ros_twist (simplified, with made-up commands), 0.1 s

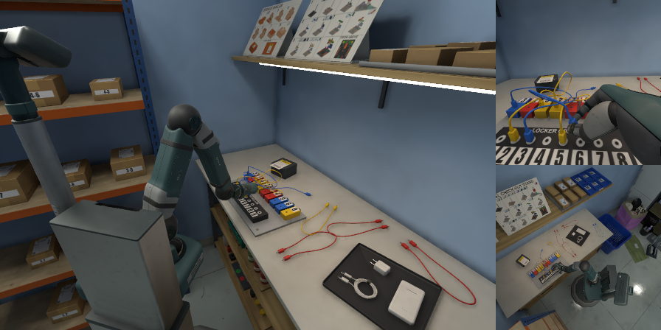R 535 -159 92, 68 25 -69, 44 -89 11, 0, tips 16 37 124, 16 60 125, 7 45 63. Base. Camera -438 -438 742, 86 25 -45, 26 -96 -3

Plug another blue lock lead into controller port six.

twist: {linear: {x: -0.003, y: 0.005, z: -0.021}, angular: {x: 0.04, y: -0.01, z: -0.01}}
gripper: {position: 0.000}
thumb: {thumb_x: 0.000, thumb_y: 0.000, thumb_z: 0.000}
index: {index_x: 0.000, index_y: 0.000, index_z: 0.000}
middle: {middle_x: 0.000, middle_y: 0.000, middle_z: 0.000}
cmd_vel: {linear: {x: 0.000, y: 0.000}, angular: {z: 0.00}}
